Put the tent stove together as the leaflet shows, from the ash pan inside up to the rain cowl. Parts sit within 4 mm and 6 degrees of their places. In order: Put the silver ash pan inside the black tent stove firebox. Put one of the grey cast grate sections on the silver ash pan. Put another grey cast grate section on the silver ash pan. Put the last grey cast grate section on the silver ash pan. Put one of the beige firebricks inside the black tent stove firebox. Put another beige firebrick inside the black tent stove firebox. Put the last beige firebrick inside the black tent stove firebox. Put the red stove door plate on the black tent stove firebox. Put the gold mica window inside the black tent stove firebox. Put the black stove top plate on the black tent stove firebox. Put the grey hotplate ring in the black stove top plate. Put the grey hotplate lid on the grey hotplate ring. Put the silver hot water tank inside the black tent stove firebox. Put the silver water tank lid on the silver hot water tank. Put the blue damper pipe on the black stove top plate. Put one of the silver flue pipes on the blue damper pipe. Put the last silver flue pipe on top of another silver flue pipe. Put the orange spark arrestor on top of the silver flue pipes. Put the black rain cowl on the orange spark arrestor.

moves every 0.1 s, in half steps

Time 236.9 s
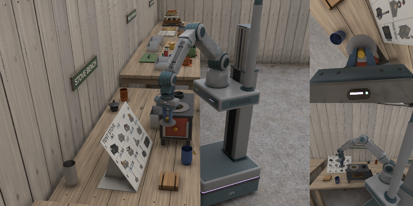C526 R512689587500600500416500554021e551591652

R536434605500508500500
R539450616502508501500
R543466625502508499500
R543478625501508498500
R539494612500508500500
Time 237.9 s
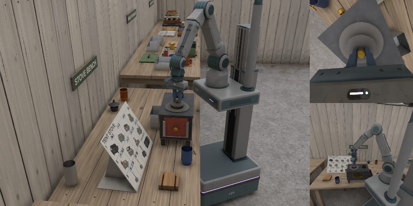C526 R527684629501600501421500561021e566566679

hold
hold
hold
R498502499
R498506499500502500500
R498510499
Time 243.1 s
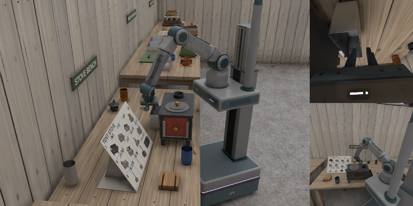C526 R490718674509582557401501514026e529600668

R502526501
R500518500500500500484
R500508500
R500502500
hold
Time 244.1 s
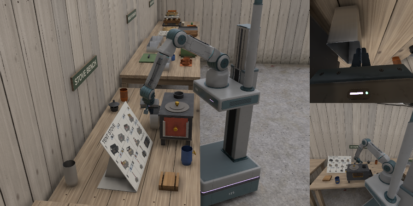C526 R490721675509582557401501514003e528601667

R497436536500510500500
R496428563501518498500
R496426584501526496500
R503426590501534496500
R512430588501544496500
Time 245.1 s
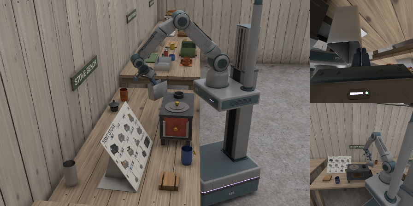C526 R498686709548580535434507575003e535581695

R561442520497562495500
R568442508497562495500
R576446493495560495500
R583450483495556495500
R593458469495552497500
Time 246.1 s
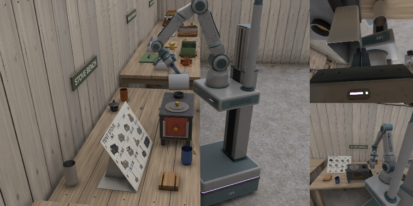C526 R537671700560577481513514598003e562562706

R505574495498502499500
R500574500
R499558502
R500540500
R500520500
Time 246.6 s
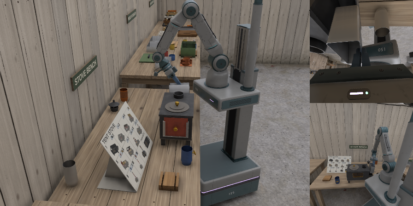C526 R538688699560577480515514598003e549569704

hold
hold
hold
R499500498
R500502494
R498504491
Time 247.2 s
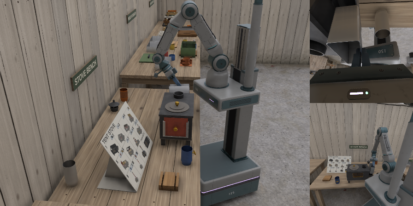C526 R538690698560577480514514598003e548569704

R499504489
R498504491
R500506492
R500506494
R500508494
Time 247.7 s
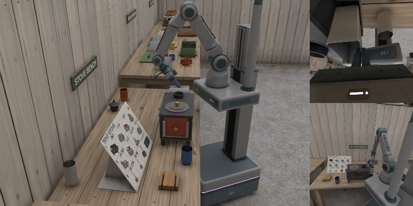C526 R538691696560577480514514598003e547571703

R499508498
R498506501
R497504503
R497502505
R497502505
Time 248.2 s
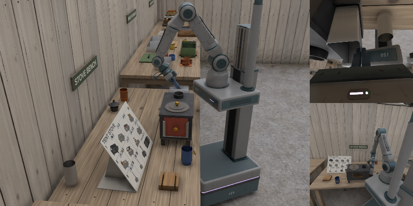C526 R537693696560577480514514598003e545572703

R497504503
R498506501
R501506498504500501500
R501504496506500502500
R502502494508500502500
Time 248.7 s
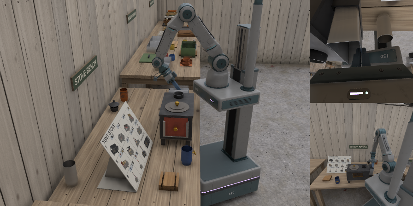C526 R537695696560578482514512598003e544573702

R502502494508500502500
R502502494510500503500
R502500492510500503500
R502500492508500502500
R503502495506500502500
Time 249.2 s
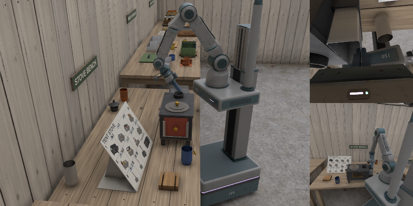C526 R538696694558580489514504599003e546572698

R502504494506500502500
R502502494506500502500
hold
R500498500
hold
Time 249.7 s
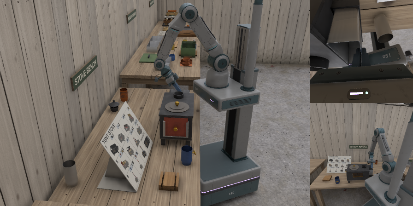C526 R538697693558581492514500599003e546572697

hold
R500508500
R500516500
R500518500
R500516500
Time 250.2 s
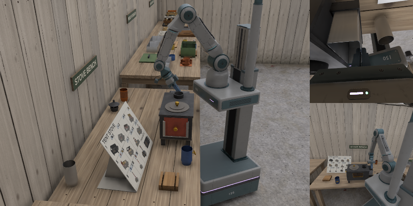C526 R538700693558581492514500599003e544574696

R500508500
R500504500500500500511
hold
hold
hold
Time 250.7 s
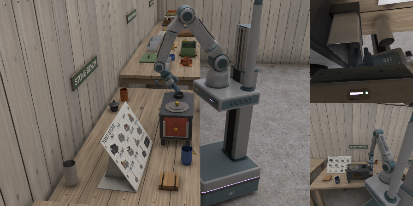C526 R538701693558581492514500599014e542574696

hold
R500496500
R500490500
R500470500
R499452504499502502500
R498446516499506504500
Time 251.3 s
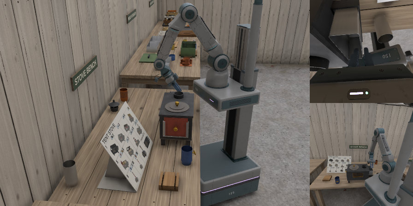C526 R538695694557582492514500599014e547571697

R494452531501514504500
R489476551504530509500
R485504564505542514526
R481528570506550516500
R481544572508556517500
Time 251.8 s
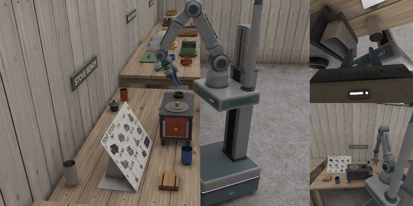C526 R535692707544587479543500590040e553566706

R481558572510554515500
R481572570511550513500
R484590562510540511500
R488602553508530508500
R492606537505518505500
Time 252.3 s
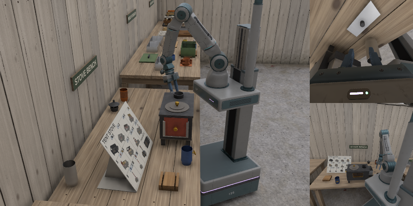C526 R531713724524593472576500565040e539577718

R494598523503510503500
R497578512
R499554504
R500528500
hold
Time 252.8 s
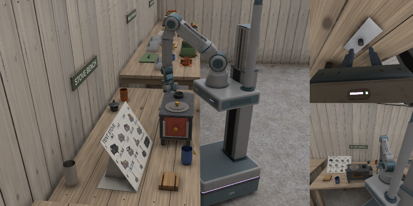C526 R530732727522594473579500562040e526591728

hold
hold
R500522500
R500544500
R500544500
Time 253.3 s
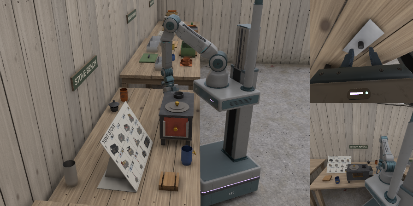C526 R530736727522594473579500562040e524595730

R500530500500500500487
R502516501
R500504500
hold
R501500498500500500473
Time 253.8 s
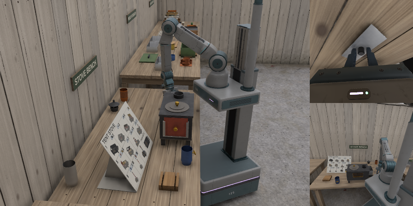C526 R530740727522594473579500562027e522598732

R500500500
hold
hold
R500496500
R500474500
R502444501
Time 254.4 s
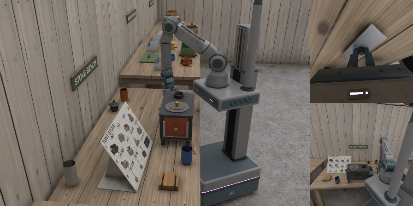C526 R530737727522594473579500562017e523596731

R507410498500498500500
R512386493500494500500
R521376483501488498500
R531376475501482498500
R539384469501470496500
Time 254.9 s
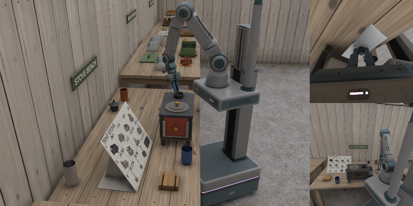C526 R535706723524594475572500570017e544573716

R545394462501458496500
R544410458502448494500
R541424455503440495500
R531440454503434495500
R521450452503432497500
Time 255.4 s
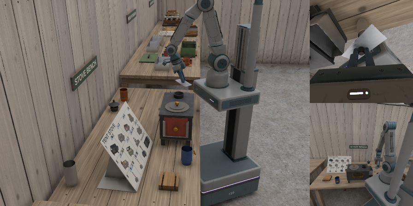C526 R546685712536593495526496596017e572559707

R511458451503430497500
R503462451505430497500
R489468447505432497500
R479474445504432499500
R468488440504436499500
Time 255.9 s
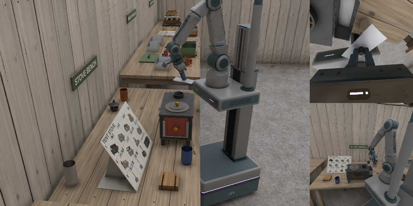C526 R543677698532592522462491592017e581557703

R461502438504444499500
R462528448502462501500
R472546466500478500500
R484548483500490500500
R493540494
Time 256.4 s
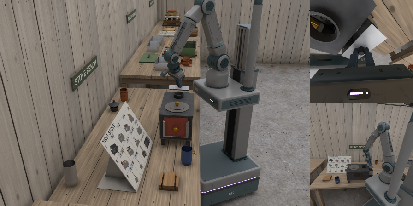C526 R536685688526591531440490579017e569561693

R501522498499500502500
hold
hold
hold
R499500502
R499504502
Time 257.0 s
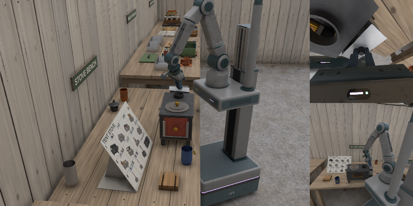C526 R536687688525592531440489579017e567562692

R499508502501500498500
R499510502
R500510500
R500510500
R498512499
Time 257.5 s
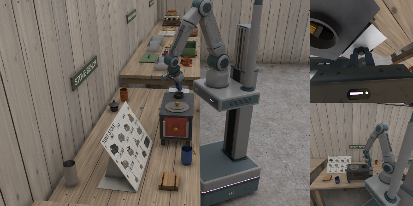C526 R536690689526591531440490579017e565563690

R498512499
R501510498
R502508499
R506504500
R509500498
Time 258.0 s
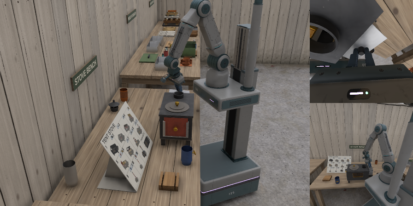C526 R536693688526591531440490579017e563564689

hold
R502500499501500498500
R500502500500500494500
R498504499498500491500
R497502495
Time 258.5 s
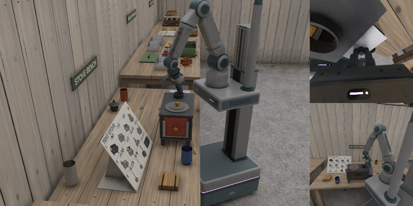C526 R537693688529591531440492579017e561565689

R496500493
R498500493
R497502497496500501500
R498504501487500501500
R499504504485500502500
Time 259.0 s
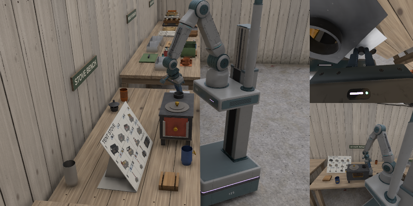C526 R536694687529592527439496580017e561565690

R500506506487500503500
R501506504
R501504504
R499502502500500500500
R500500500
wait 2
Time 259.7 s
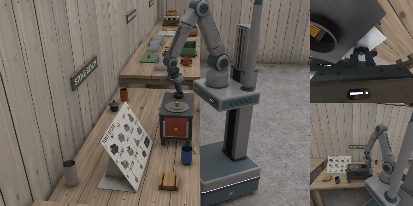C526 R536695688528594521440500580017e561564692

hold
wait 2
R500500500502500501511
hold
hold
R500498500
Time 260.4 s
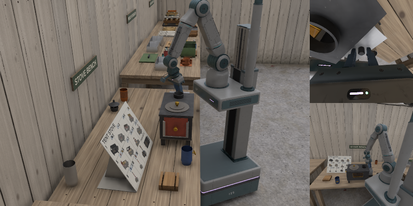C526 R536695688528593522440499580028e561564692

R500494500
R500474500
R501452498
R502440484
R501436465498498499500
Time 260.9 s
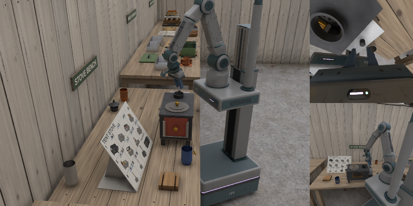C526 R536684685528594522439499580028e569561695

R500444438498496501500
R500456413497496503540
R500470390497494505540
R500480376494492507539
R501490370492492508500
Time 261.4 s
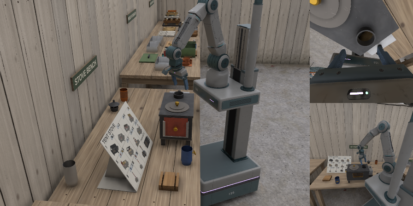C526 R536675659522596520435499576085e573560691

R502498368490490508500
R500504368489490510500
R500506368489490510500
R501510370489488510500
R500514369489488510500
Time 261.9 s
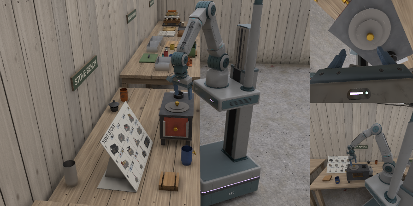C526 R536676623512598513428499569085e568566677

R500520369489490510500
R500526369489490510500
R499536373489490510500
R499546378490492508500
R499558388490492506500
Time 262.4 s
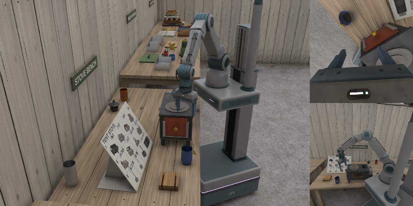C526 R536685589504600506422499563085e563579657

R498566400492494506500
R497576417495496505500
R500584432495496503500
R497594449
R497598466497498503500
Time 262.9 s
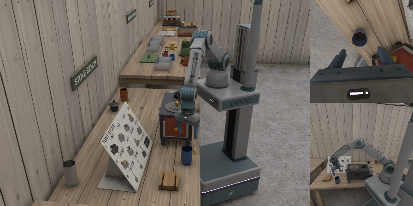C526 R535707570501600502420499560085e560599639

R496586482
R500562494
R498534499498500499500
hold
hold
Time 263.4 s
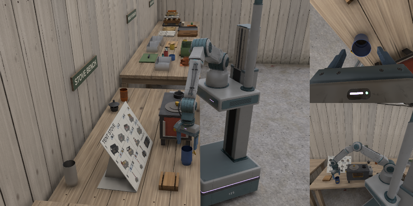C526 R535718568500600501419500559085e558608634

hold
R499524502
R499548502
R499556502
R499546502
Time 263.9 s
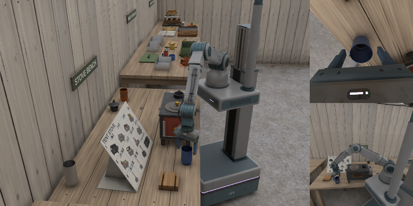C526 R535728568501600502419500559085e557613632

R501536502
R500524500500500500483
R500512500
hold
hold
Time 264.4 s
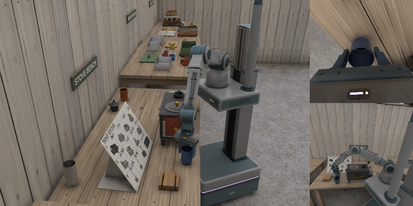C526 R535732568501600502419500559068e557616631

R499500502500500500460
R499500502500500500460
R500500500500500500490
R500500500500500500490
R500496500500500500490
R500472500
R499442502
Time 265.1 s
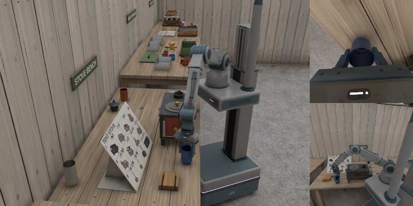C526 R535730568500600502419499559059e557615631

R496406507
R492384514500502500500
R485376525
R481380534500502500500
R476384550500502500500
